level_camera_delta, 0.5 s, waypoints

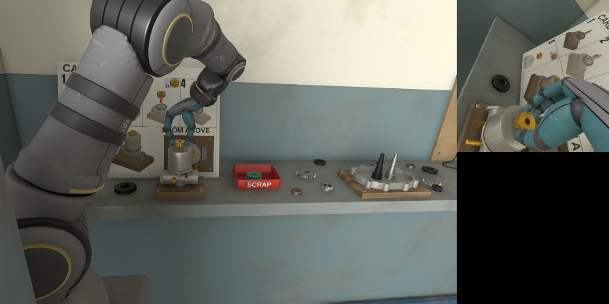R -103 239 666, 0 100 -1, -93 0 36, 20, tips 11 22 104, 20 55 105, 5 55 104. Base. Camera 376, 2 36 93, 100 -6 0

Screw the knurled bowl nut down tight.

R500500500501643500485t503517495i499493498m499494498 B500500500
